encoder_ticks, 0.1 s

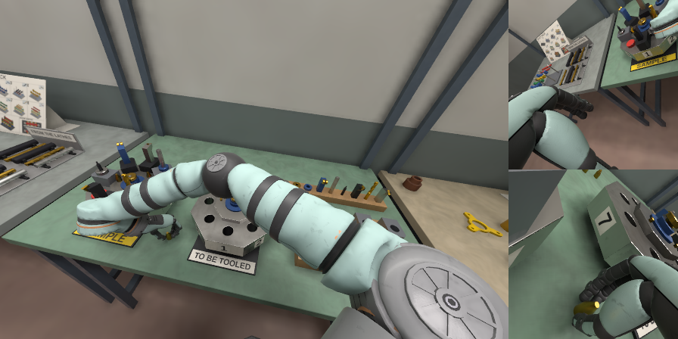R joints 100 13 -100 63 -134 127 -64, 509 -36 866, 0 0 -100, -5 -100 0, 13, tips 13 26 104, 20 51 105, 6 52 105. L joints 141 127 -78 141 152 -118 86, 270 330 1201, 0 0 -100, -100 0 0, 81, tips 13 10 103, 18 -89 104, 3 -90 105. Torso joints 232. Base. Head -36 31. Camera 140 -50 1369, 62 -50 -61, -58 -81 8
3184,2196,911,2765,526,3489,1325,13,13,26,104,20,51,105,6,52,105,3657,3494,1166,3650,3782,707,3022,81,13,10,103,18,-89,104,3,-90,105,232,0,0,2048,1642,2402

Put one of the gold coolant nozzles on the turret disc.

3184,2196,911,2764,526,3489,1325,7,13,27,104,20,46,105,5,49,105,3657,3494,1165,3650,3782,707,3022,81,13,10,103,18,-89,104,3,-90,105,232,0,0,2048,1642,2402
